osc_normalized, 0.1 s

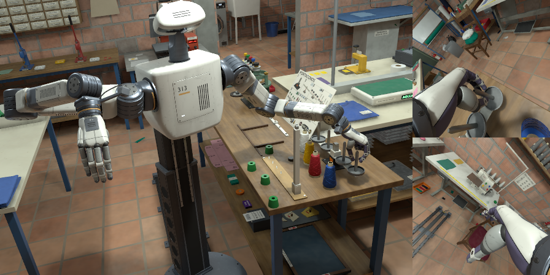R 359 -420 476, 0 -1 -100, 96 -29 0, 96, tips 15 -12 123, 21 106 124, 4 106 125, -13 107 122, -28 104 102. L 389 601 117, 1 -1 -100, -74 -67 0, 16, tips 15 -31 124, 24 -62 125, 6 -62 125, -10 -40 66, -22 -39 59. Base. Camera 1294 -637 976, -78 45 -44, 54 84 -10

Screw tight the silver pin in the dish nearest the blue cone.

[0.000, 0.000, 0.000, 0.000, 0.000, 0.000, -1.00, 0.000, 0.000, 0.000, 0.000, 0.000, 0.000, 0.000, 0.000, 0.000, 0.000, 0.000, 0.000, 0.000, 0.000, 0.000, -0.002, 0.002, 0.000, 0.000, 0.003, 0.302, 0.68, 0.000, 0.000, 0.000, 0.000, 0.000, 0.000, 0.000, 0.000, 0.000, 0.000, 0.000, 0.000, 0.000, 0.000, 0.000, 0.000, 0.000, 0.000]
